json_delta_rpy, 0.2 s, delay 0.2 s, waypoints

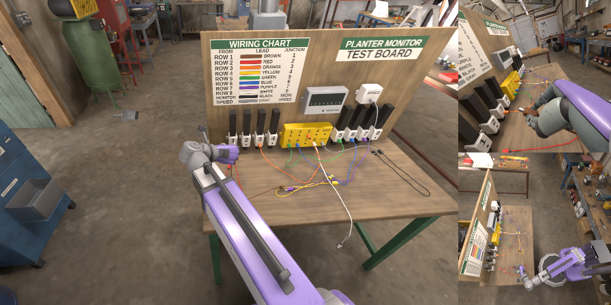R 673 16 1122, 74 -30 -60, -36 -93 1, 0, tips 16 38 121, 16 62 122, 7 32 70, -8 29 64, -17 31 56. Base. Camera 37 156 1692, 73 -14 -67, -19 -98 0

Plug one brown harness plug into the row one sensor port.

{"arm": {"position": {"x": 79.7, "y": -19.4, "z": -77.6}, "rotation": {"roll": 1.3, "pitch": 9.8, "yaw": 4.5}, "thumb": {"thumb_x": 4.0, "thumb_y": 31.0, "thumb_z": -18.0}, "index": {"index_x": 7.0, "index_y": -35.0, "index_z": -16.0}, "middle": {"middle_x": 0.0, "middle_y": 0.2, "middle_z": 0.1}, "ring": {"ring_x": -0.1, "ring_y": 0.5, "ring_z": -0.8}, "little": {"little_x": 1.1, "little_y": -0.1, "little_z": 1.5}}, "base": {"forward": 0.2, "left": 0.8, "turn_left": 0.0}}
